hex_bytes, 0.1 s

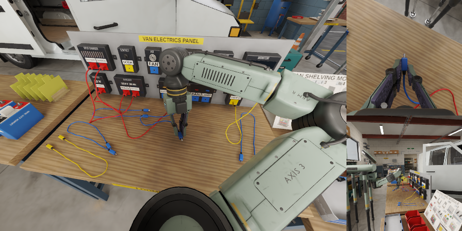R 23 386 295, 8 97 -24, -96 0 -29, 13. Base. Head 8 46. Camera 530, 0 72 70, 100 0 0

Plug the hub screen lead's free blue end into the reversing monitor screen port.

7E87C47247848009CDFF5800800800800800
